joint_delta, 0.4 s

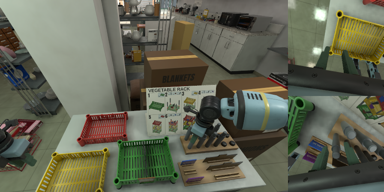R joints 107 58 -110 112 81 -71 13, 429 -298 134, -1 0 -100, 68 -73 0, 40. L joints 99 79 -91 120 -96 82 -141, 380 397 194, -1 0 -100, -3 -100 0, 32. Torso joints 466. Base. Head -7 40. Camera 159 -11 654, 76 -10 -64, -13 -99 0

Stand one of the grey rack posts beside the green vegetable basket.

R470489495481478525501500
